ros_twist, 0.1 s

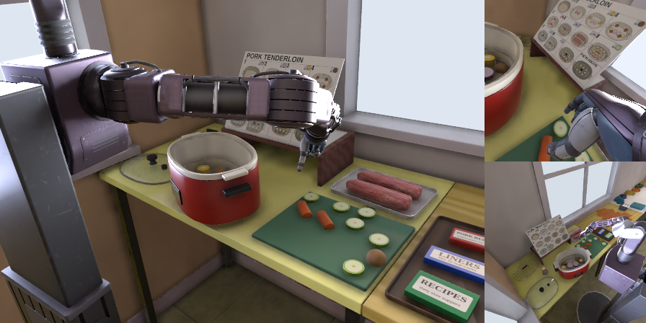R 467 -327 162, -17 24 -96, 94 33 -8, 36, tips 13 6 104, 13 73 105, 5 37 62, -9 33 56, -19 33 49. Base. Camera -389 -758 628, 73 54 -43, 56 -82 -8

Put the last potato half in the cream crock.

twist: {linear: {x: -0.031, y: -0.192, z: -0.117}, angular: {x: 0.00, y: 0.02, z: -0.28}}
gripper: {position: 0.037}
thumb: {thumb_x: 0.000, thumb_y: 0.000, thumb_z: 0.000}
index: {index_x: 0.000, index_y: 0.000, index_z: 0.000}
middle: {middle_x: 0.000, middle_y: 0.000, middle_z: 0.000}
ring: {ring_x: 0.000, ring_y: 0.000, ring_z: 0.000}
little: {little_x: 0.000, little_y: 0.000, little_z: 0.000}
cmd_vel: {linear: {x: 0.000, y: 0.000}, angular: {z: 0.00}}
